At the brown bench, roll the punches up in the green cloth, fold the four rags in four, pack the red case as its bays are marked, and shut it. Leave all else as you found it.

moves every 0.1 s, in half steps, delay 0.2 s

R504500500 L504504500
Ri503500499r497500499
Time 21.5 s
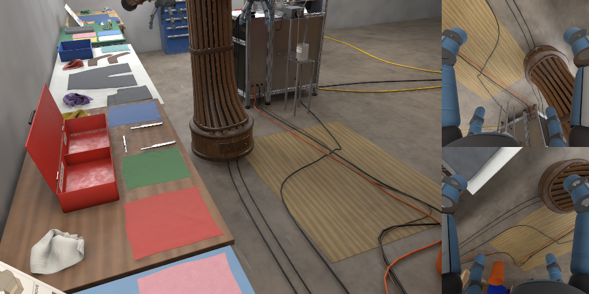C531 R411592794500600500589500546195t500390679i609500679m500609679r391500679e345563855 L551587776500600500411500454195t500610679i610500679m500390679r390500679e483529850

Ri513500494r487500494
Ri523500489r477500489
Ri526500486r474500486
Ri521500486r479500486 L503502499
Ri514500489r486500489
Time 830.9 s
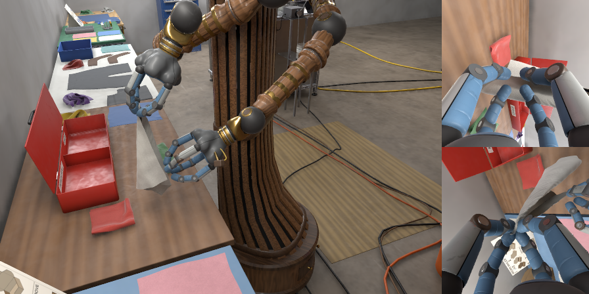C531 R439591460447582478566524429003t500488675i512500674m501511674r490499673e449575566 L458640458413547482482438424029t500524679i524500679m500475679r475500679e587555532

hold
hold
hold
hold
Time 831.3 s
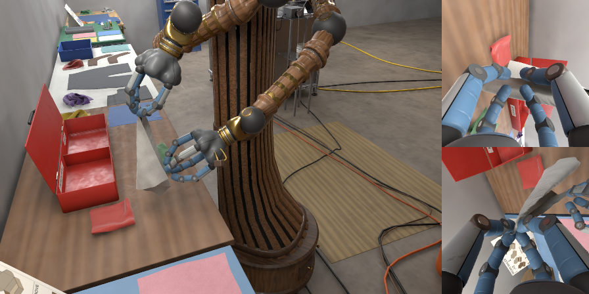C531 R439591460447582478566524429003t500488675i512500674m501511674r490499673e449575566 L458640458413547482482438424029t500524679i524500679m500475679r475500679e587555532

hold
hold
hold
hold
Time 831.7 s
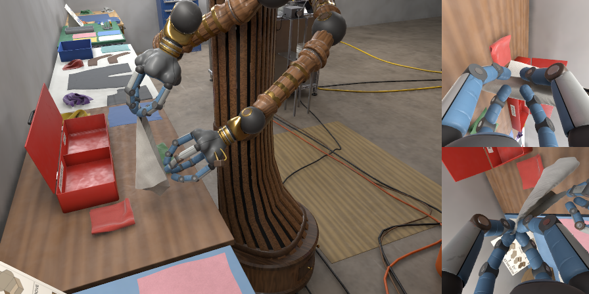C531 R439591460447582478566524429003t500488675i512500674m501511674r490499673e449575566 L458640458413547482482438424029t500524679i524500679m500475679r475500679e587555532

hold
hold
hold
hold
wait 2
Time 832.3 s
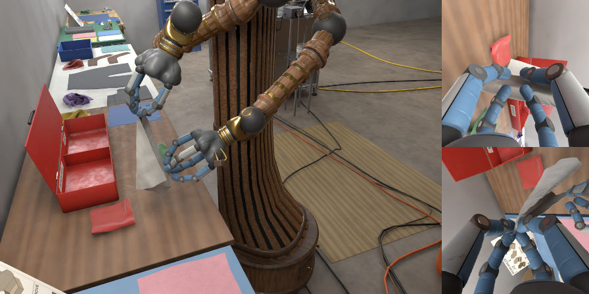C531 R439591460447582478566524429003t500488675i512500674m501511674r490499673e449575566 L458640458413547482482438424029t500524679i524500679m500475679r475500679e587555532

hold
hold
hold
hold
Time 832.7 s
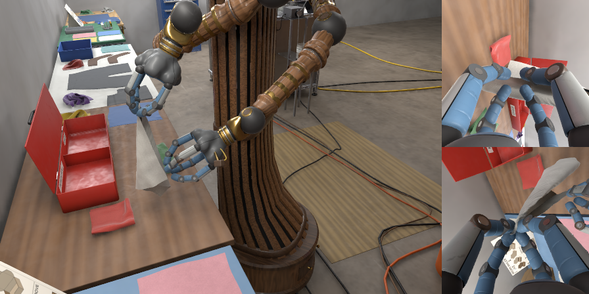C531 R439591460447582478566524429003t500488675i512500674m501511674r490499673e449575566 L458640458413547482482438424029t500524679i524500679m500475679r475500679e587555532

hold
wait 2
L497502503
L491506501
L489508502
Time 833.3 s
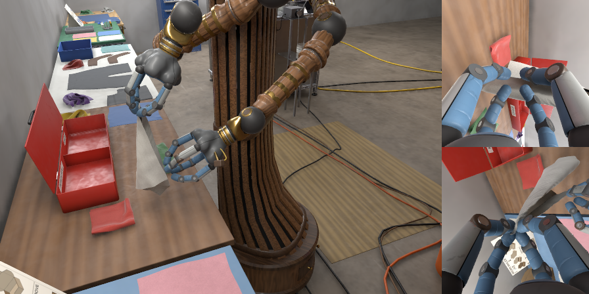C531 R439591460447582478566524429003t500488675i512500674m501510674r490499673e449575566 L458640458413547482482438424029t500524679i524500679m500475679r475500679e587555532

L489508500
L489508500
L487508500
L485508499
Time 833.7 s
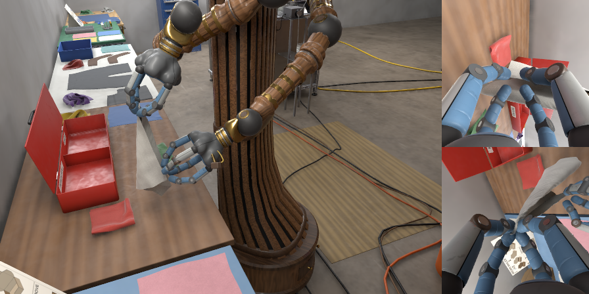C531 R439591460447582478566524429003t500488675i512500674m501511674r490499673e449575566 L455642458413547482482438424029t500524679i524500679m500475679r475500679e583557533

L486506497
L485506499
L485506499
L491504501
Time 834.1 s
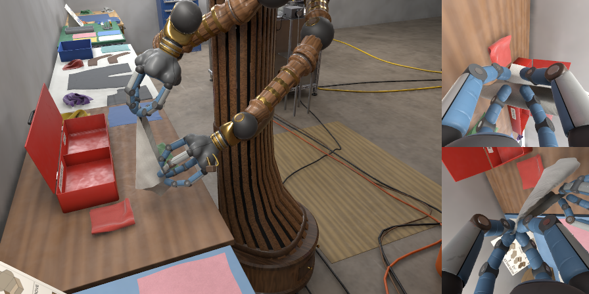C531 R439591460447582478566524429003t500488675i512500674m501511674r490499673e449575566 L452644457413547482482438424029t500524679i524500679m500475679r475500679e578559534

hold
hold
Lt500499500i499500500m500502500r502500500
Lt500497499i496500498m500504498r505500498
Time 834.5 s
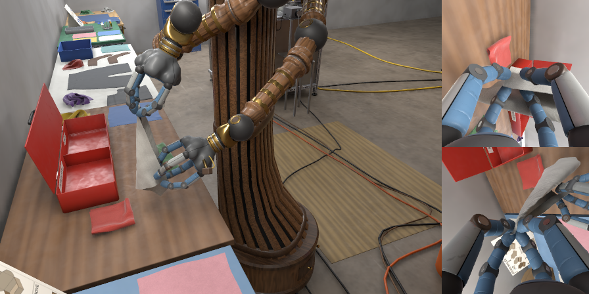C531 R439591460447582478566524429003t500488675i512500674m501511674r490499673e449575566 L450645457413547482482438424029t500524679i524500679m500475679r475500679e574561535

Lt500498500i498500500m500502500r502500500
Lt500498499i498500499m500503499r503500499
Lt500494497i492500496m500509496r509500496
Lt500499500i499500500m500501500r501500500
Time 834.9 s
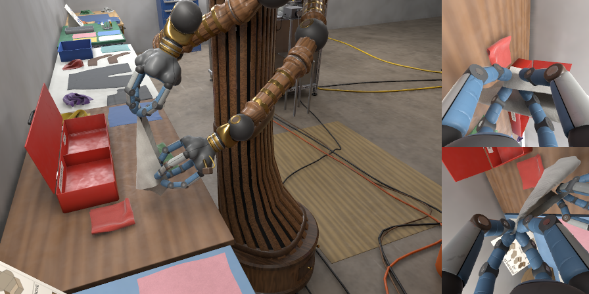C531 R439591460447582478566524429003t500488675i512500674m501511674r490499673e449575566 L450645456413547482482438424024t500522678i522500678m500478678r478500678e574561535

Lt500496498i495500497m500505497r506500497
Lt500493497i490500495m500510495r510500495
Lt500500501i501500502m500499502r498500502
L501500503t500503502i503500503m500497502r497500502
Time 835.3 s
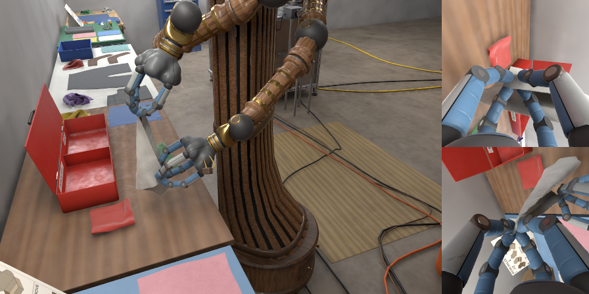C531 R439591460447582478566524429003t500488675i512500674m501511674r490499673e449575566 L450645456414547482482438424015t500518676i517500675m500484676r484500676e574561535

Lt500497499i496499498m501505498r505500497
Lt500490495i486500492m500514492r515500492
Lt500493497i491500495m500509495r510500495
Lt500505503i507499504m501492504r492500504
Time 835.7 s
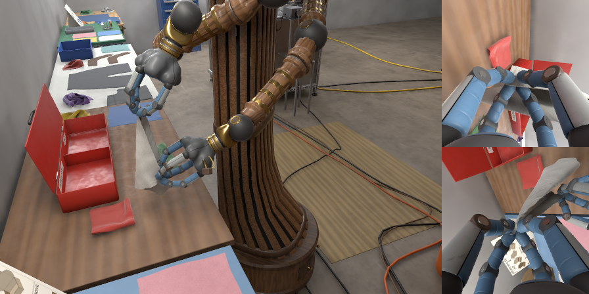C531 R439591460447582478566524429003t500488675i512500674m501511674r490499673e449575566 L450645457413547482482438424009t500515676i514500675m500487675r487500675e574561536

Lt500501501i501499501m501499501r499501501
Lt500495497i492499496m501508496r507500496
Lt500489494i485500491m500516491r515500491
hold
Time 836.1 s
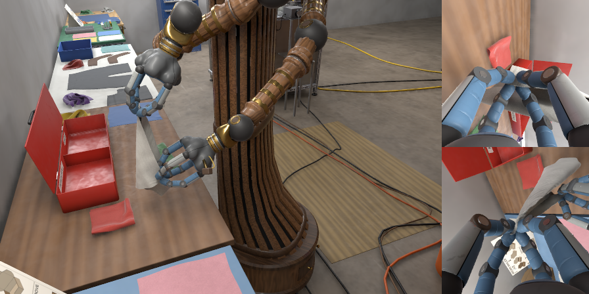C531 R439591460447582478566524429003t500488675i512500674m501511674r490499673e449575566 L450645457413547482482438424010t500516677i515500676m500486676r486500676e574561536

Lr512501493
hold
hold
hold
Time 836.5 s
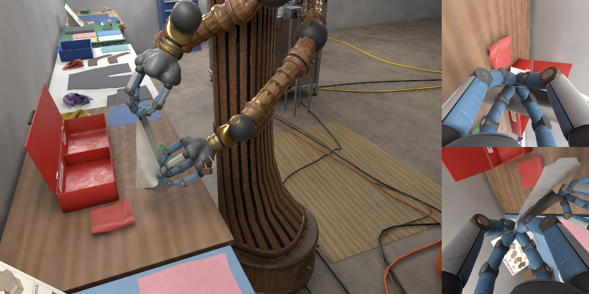C531 R439591460447582478566524429003t500488675i512500674m501511674r490499673e449575566 L450645456414547482482438424004t500512675i512501674m499489674r489499674e574561536

hold
L501498503
hold
hold
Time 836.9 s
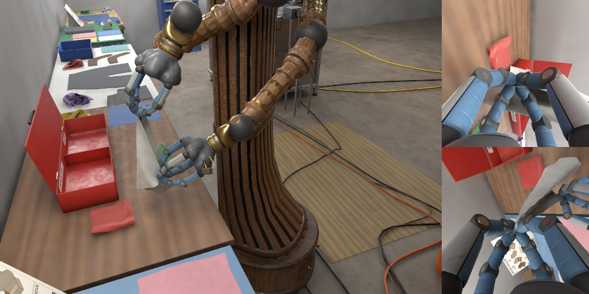C531 R439591460447582478566524429003t500488675i512500674m501511674r490499673e449575566 L449645456413547482482438424004t500513675i512501674m499489674r489499674e574561536

hold
hold
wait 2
R502494501 L503492503
R502482501e498488493 L503480503e491484501
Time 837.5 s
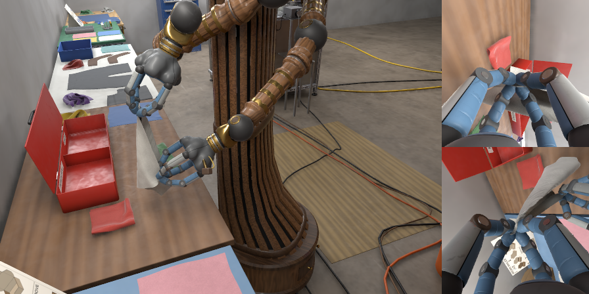C531 R439591460447582478566524429003t500488675i512500674m501511674r490499673e449575566 L449645457413547482482438424004t500513675i512501674m499489674r489499674e574561536

R504464501e500470494 L504464501e489468502
R503452503e498456493 L501452503e490456503
R503448503e495454492 L502448505e494454500
R504450501e495456492 L503450503e494456500
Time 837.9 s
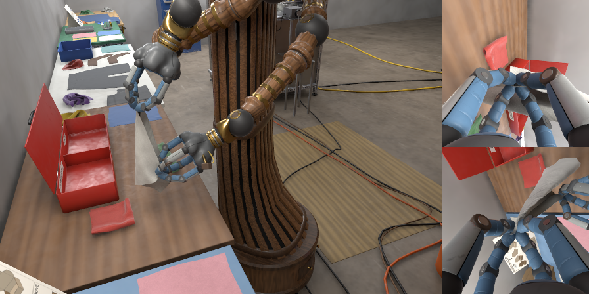C531 R439586459447582478566524429003t500488675i512500674m501511674r490499673e449572566 L449639456413547482482437424004t500513675i512501674m499489674r489499674e574557535

R502456501e496458492 L504454501e490460503
R502460501e498460495 L504460501e488464504
R502458501e498460495 L501458503e488464504
R503460503e500460496 L501460503e488466504
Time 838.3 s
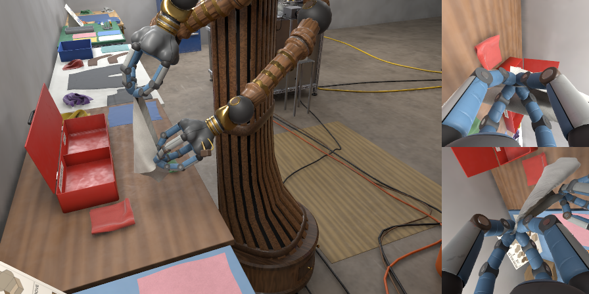C531 R439577460447582478566524429003t500488675i512500674m501511674r490499673e448562565 L449630457414547482482438424004t500512675i512501674m499489674r489499674e575546535

R503470503e504466501 L503470503e482474508
Re504480500 Le482488508
L503496503
hold
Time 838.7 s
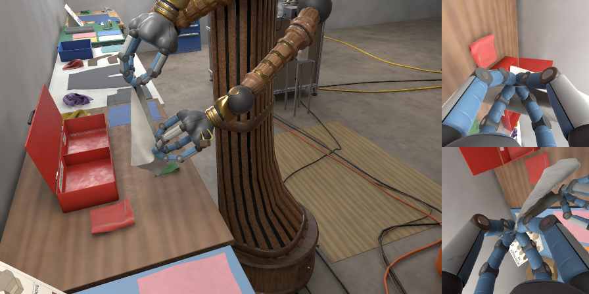C531 R439569460447582478566524429003t500488675i512500674m501511674r490499673e449554566 L449622457413547482482437424004t500513675i512501674m499489674r489499674e574538535

R502496501
hold
hold
hold
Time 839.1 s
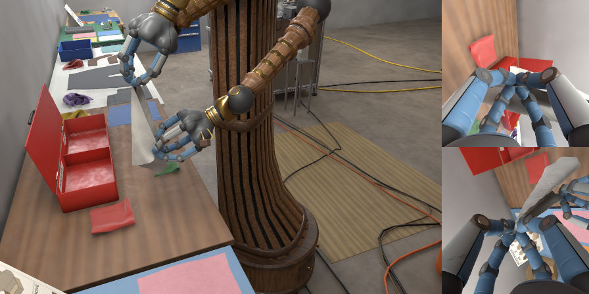C531 R439569460447582478566524429003t500488675i512500674m501511674r490499673e449553566 L449623457414547482482438424004t500513675i512501674m499489674r489499674e574538535

hold
R504498501502498501500
R509504493507488505500 L503496510506496502500
R514510486514478507500e492500480 L504494518511490506500
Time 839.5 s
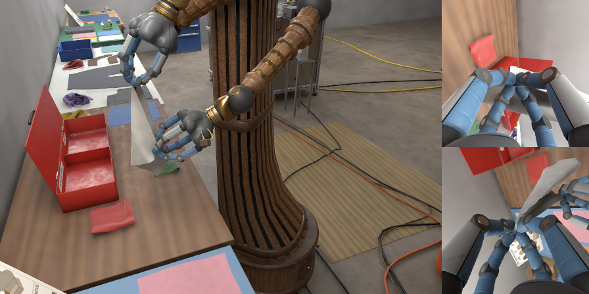C531 R439569460447582478566524429003t500488675i512500674m501511674r490499673e449553566 L449622457414547482482438424004t500513675i512501674m499489674r489499674e574538535

R515510482518472509500e497512473 L507492522512488509500
R518510481516472508500e494504476 L507492522512490509500
R518510481516472508500e492502476 L505492521512490509500
R517512483518472509500e495508473 L504492523512490509500
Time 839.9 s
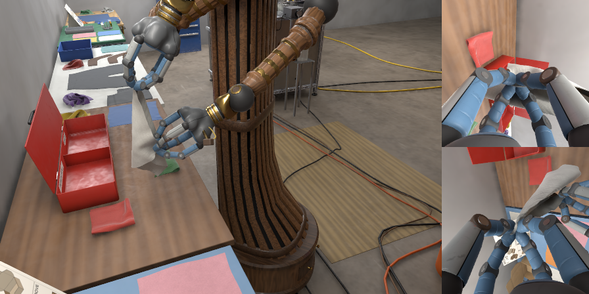C531 R441571456446582478575534444003t500488675i512500674m501510674r490499673e448553563 L450621460413544479490443419003t500512675i512501674m499489674r489499674e579538534

R514512484518472509500e494502476 L505492521512490509500
R515510482516472508500e494502476 L505490521512490509500
R517510483516472508500e499512474 L505492521512488509500
R517512483516472508500e506520472 L504494523514488509500
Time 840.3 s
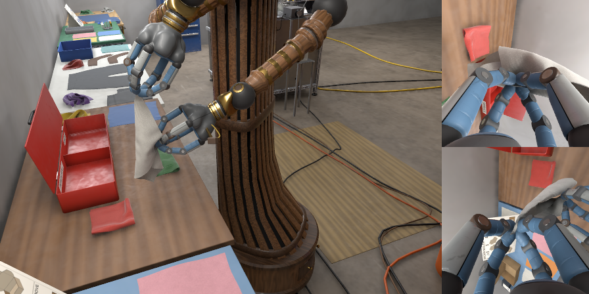C531 R444574452446581478582546466003t500488675i512500674m501511674r490500673e447553559 L450620464412541476500450413003t500512675i512501674m499489674r489499674e586540534

R515512482516472508500e505518474 L505492521512490509500
R515512482516472508500e496502477 L505492521512490509500
R518514485516472508500e497502480 L506494519515490510500
R521518489515472510500e504512482 L506494519518490509500
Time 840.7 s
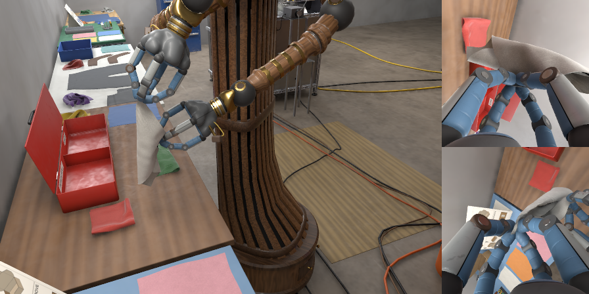C531 R447577448446581476584553491003t500488675i512500674m501511674r490500673e447557555 L451619468412538472511459410003t500512675i512501674m499489674r489499674e593544536

R523522489515474510500e502508484 L508494518520490510500
R523522489515474510500e502508484 L508496518519490511500
R521520489514472507500e509516486 L508496518519492511500
R521520489514472507500e514524486 L508496520519492511500
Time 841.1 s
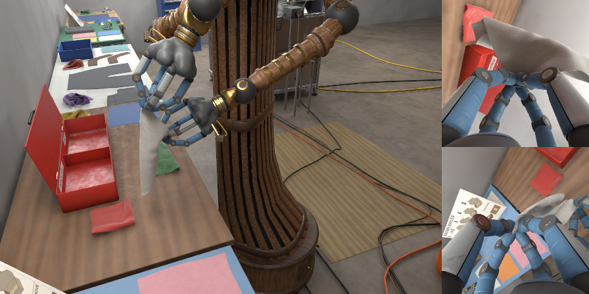C531 R451581444445580475579559515003t500488675i512500674m501511674r490500673e447558551 L452617472412536470521473406003t500512675i512501674m499489674r489499675e598547537

R521520489515474510500e511520483 L508494518517490511500
R523522489515474510500e500506483 L508496518518490509500
R521522489514474509500e501506485 L508496520520490510500
R521522489514472507500e507512488 L508494518519490511500
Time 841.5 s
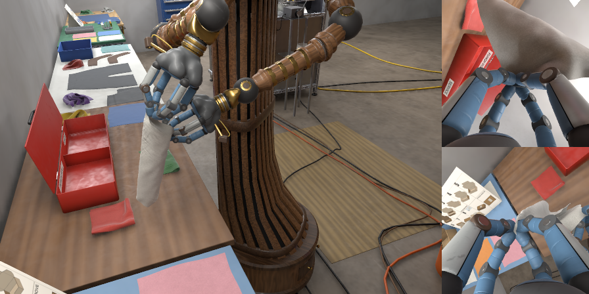C531 R455586442445579474571561535003t500488675i512500674m501511674r490500673e449561549 L454617475411534469528486405003t500512675i512501674m499489674r489499675e602552540

R521520489516472508500e501504485 L506496519519492511500
R521520489515472510500e502504484 L506496519518492509500
R521522489514474509500e506510485 L508496518518490509500
R521522489514474507500e502506484 L508496520519490511500
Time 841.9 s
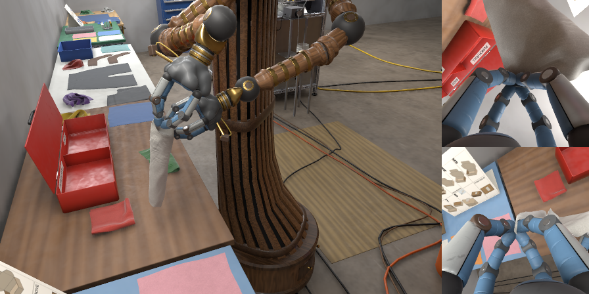C531 R460591438445579472556559558003t500488675i512500674m501511674r490500673e449562546 L455616479411532467536505407003t500512675i512501674m499489674r488499675e606557543

R521520489516472508500e502504484 L508496518519490511500
R522520491515474510500e506510485 L508496518519490511500
R529520498512478507500e503508486 L513496516518492509500
R535522504511482506500e499504485 L522498515517494506500
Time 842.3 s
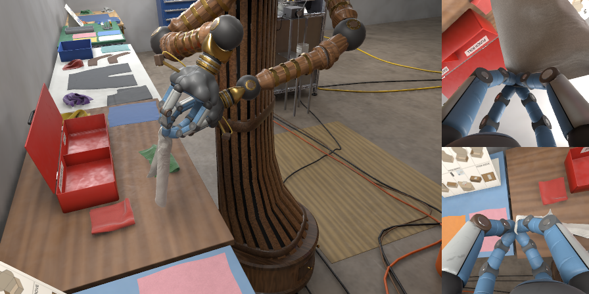C531 R465596435446579470538555575003t500488675i512500674m501511674r490500673e450564544 L456615482411530465542521412003t500512675i512501674m499489674r488499675e610563548

R536520507511482506500e511514487 L524500515517494506500
R538520508511482506500e521524491 L525502514516494508500
R538522508511484506500e514518486 L525500514516496508500
R538522508511484506500 L525500514519496507500
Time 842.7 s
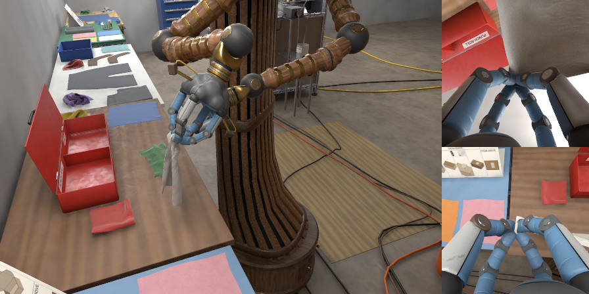C531 R472601435446579469524549584003t500488675i512501674m500511674r490500673e451566541 L461615485412530464545535418003t500512675i511502674m499489674r488500675e615567551

R537522505511484506500m500489494 L523500513519494507500
R537520505511484506500 L522500515517494506500
R536520507512484507500 L522500515517494506500
R536520507512484507500 L523500517516496508500
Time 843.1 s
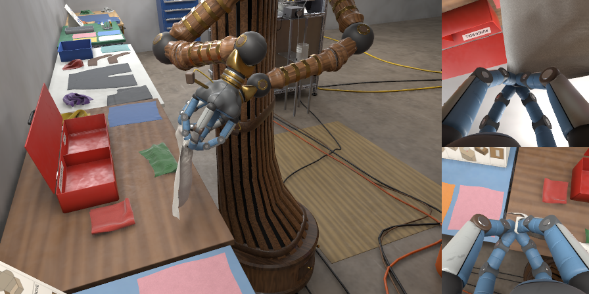C531 R480607436446578469511543590004t500488675i512501674m500511674r490500673e452567538 L466615487411530464546548426003t500512675i511502674m499490674r488500675e620568554

R538522506511482506500 L523500517516496508500
R538522506511482504500 L522498517517496506500
R537520505511484504500 L522500517517494506500
R535518504509484505500e505504470 L520500516516496508500r513499492
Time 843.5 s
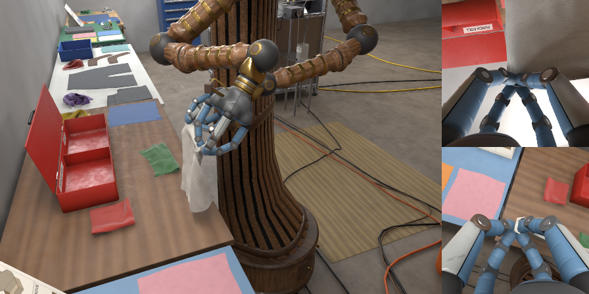C531 R488612438446578469497535594004t500488675i512502674m500511675r490500673e451566532 L472615489411529464546560435003t500513676i511502674m499490674r488501675e625570557

R522510504505490504500 L511500515511498506500
R508504501t500508496 L502498511504500501500i489497494
hold
Ri488497493 L495498507
